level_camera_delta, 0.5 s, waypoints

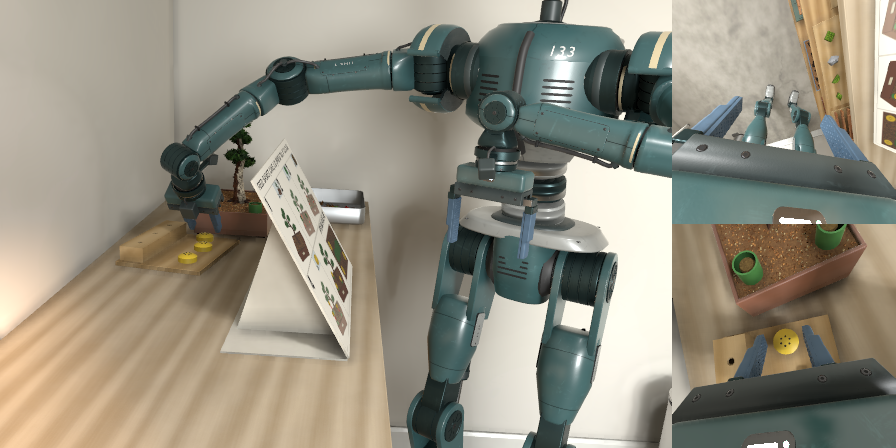R -272 412 1437, 12 79 60, 98 1 -20, 50. L 258 298 1022, 0 100 0, -81 0 59, 110. Base. Camera 1317, 1 26 96, 100 -5 0

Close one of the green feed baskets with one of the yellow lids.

R501519504500500500500
